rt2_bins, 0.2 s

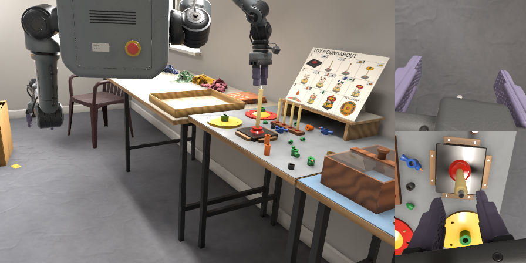R 258 -543 1033, -12 -5 -99, -64 77 4, 39. L 479 454 754, 21 11 -97, 1 -99 -11, 94. Base. Camera -1173 -177 1300, 94 -7 -32, -6 -100 4

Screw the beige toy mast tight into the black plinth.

0 123 126 129 135 113 132 140 128 128 128 128 128 128 0 128 128 128
